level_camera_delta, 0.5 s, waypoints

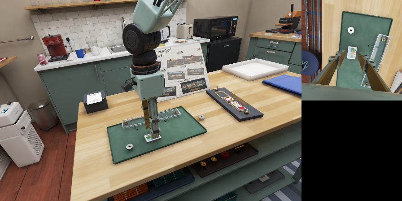R -32 403 483, 0 100 0, -34 0 94, 58. Camera 464, -4 50 87, 100 9 0

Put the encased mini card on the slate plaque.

R500528500500500500500
